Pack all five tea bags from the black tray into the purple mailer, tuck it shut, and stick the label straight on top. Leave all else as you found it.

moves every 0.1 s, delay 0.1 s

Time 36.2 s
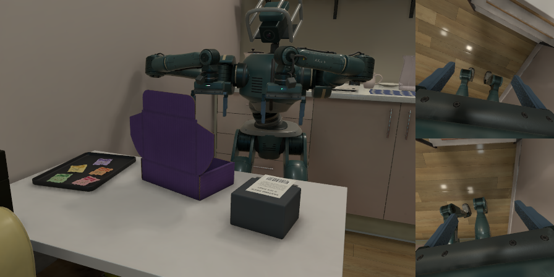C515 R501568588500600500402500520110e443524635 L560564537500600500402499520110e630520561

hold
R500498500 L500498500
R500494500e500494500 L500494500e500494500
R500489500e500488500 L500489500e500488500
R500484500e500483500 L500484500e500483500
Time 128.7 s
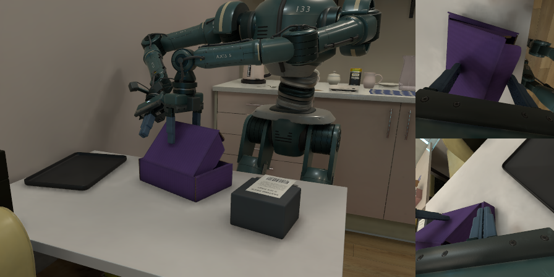C515 R452567501487561422424544547001e445503612 L482567491498600497563504577089e556502482

R493503483503495488500e493488479
R496503485503495491500
R498503488503496493500
R498503489502497493500
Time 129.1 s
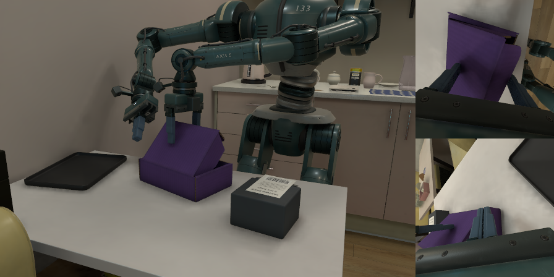C515 R449568494503565424428554543001e442498603 L482567491498600497563504577089e556501482

R498503489502497493500e497493483
R496504488503497493500
R497505487503496493500
R498504486503495492500
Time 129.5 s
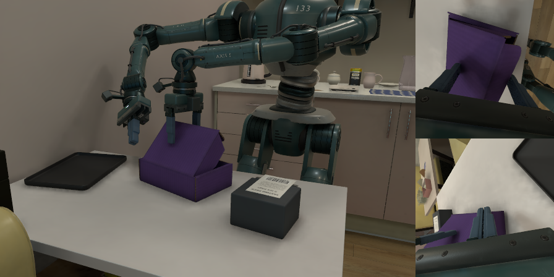C515 R448570489514567427432560542001e441496595 L482567491498600497563504577089e556501482

R500506486503495490500
R501508481504494488500
R504511476504492486500
R510515474505492484500
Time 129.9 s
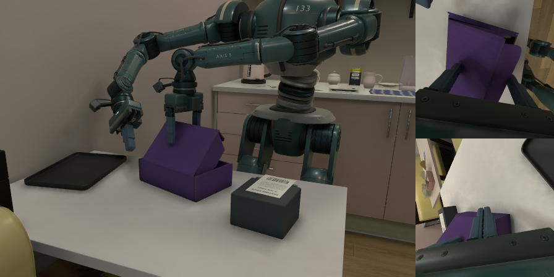C515 R448572481531567432439569540001e442503588 L482567491498600497563504577089e556501482

R517519476505492484500
R521521477505492485500
R521520479504493487500
R517515484503495490500
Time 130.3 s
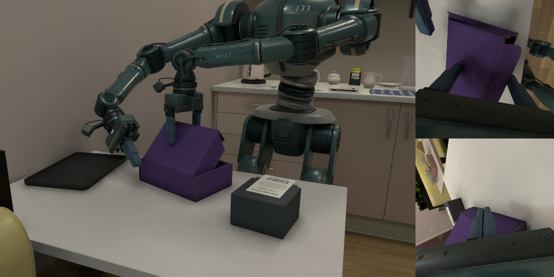C515 R456580471554561442452579538001e448514569 L482567491498600497563504577089e556501482

R510510491502497494500
R504506496501499497500
hold
hold
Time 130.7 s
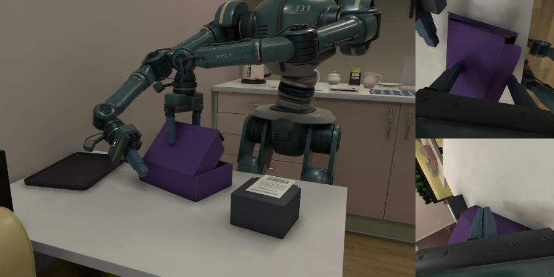C515 R460584467562557446457582537001e455520558 L482567491498600497563504577089e556501482

hold
hold
hold
R499500500
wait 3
R501500501
R503501502
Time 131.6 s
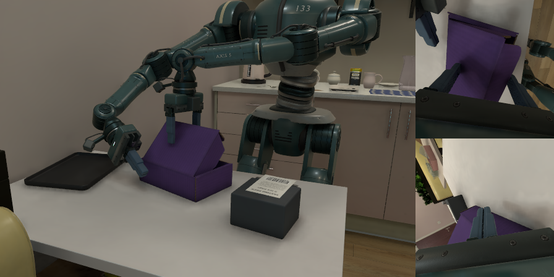C515 R459584467562557446457582538001e455520558 L482567491498600497563504577089e556501482

R505503505
R507503507
R509503508500499500500
R509503507
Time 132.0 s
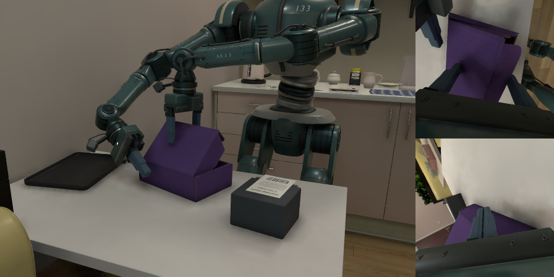C515 R462585469561557446457582538001e454520561 L482567491498600497563504577089e556501482

R507503505
R504502503 L500501499500500500494
R502501502 L499502498499500501500
L499503497497501503500
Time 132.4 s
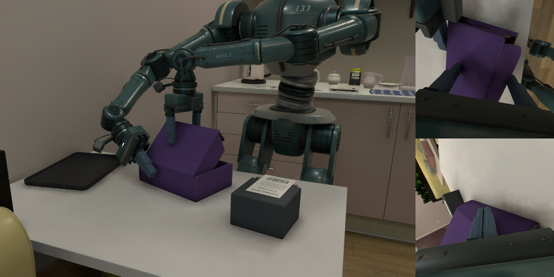C515 R465586472562557446457582537001e453520564 L482567491498600497563504577089e556501482

L499507497495502505494
L498508495493502506500
L499509496494501504494
L499508497496500503500
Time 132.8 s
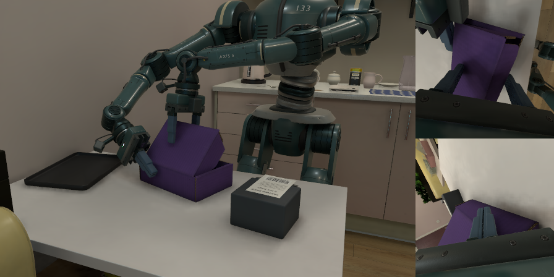C515 R465586472562557446457582537001e453520565 L481568490490599489564515575079e558501480

L501508500500500500494
L502508501503500498500
L504510503505500496500
L505511504505500496500
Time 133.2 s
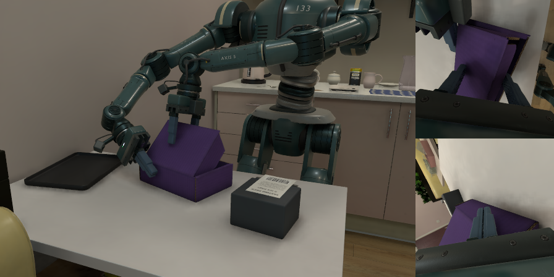C515 R465585472562557446457582537001e453520565 L480569489487598484564520574071e559502479

L504512504
L504512503502500498500
L503510502499500500500
L502510501498500502506e501501498
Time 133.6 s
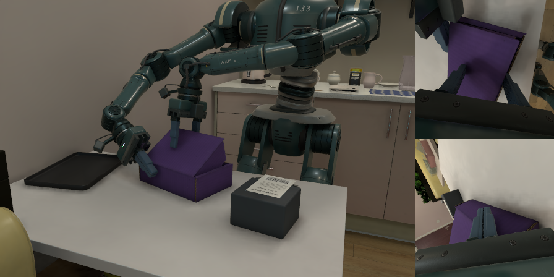C515 R465586472562557446457582537001e453521565 L482572491489599487564517575070e559504479

L502510501498500502500
L502509501499500501500
L503508502503500498500
L504507504507499494508
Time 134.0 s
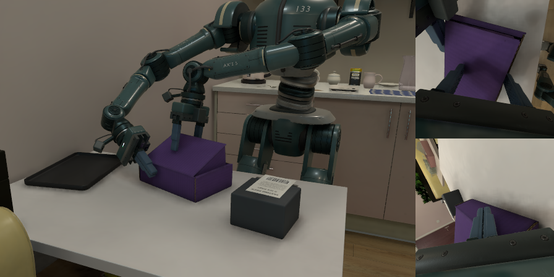C515 R465586472562557446457582537001e452521565 L482575491485598483564522574076e560504478

L504507505510499491500
L504508505511500491500
L504509504509500493500
L503508503506500495500
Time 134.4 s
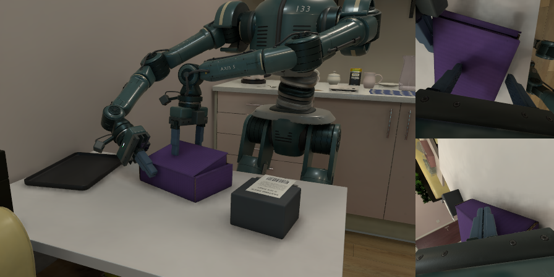C515 R465586472562557446457582537001e452521565 L484577493495600495565507576085e559506481

L502507502504500496500
L501506501
hold
L501503501501500499500
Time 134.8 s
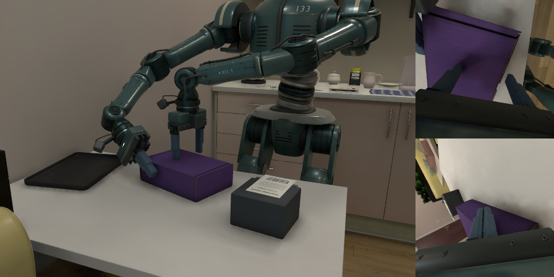C515 R465586472562557446457582537001e452521565 L484579493500600500565500576084e557508484

hold
hold
R498497501 L500498501
R496493502 L501492500500500500494
R493488503501500501500 L503482498497499503500
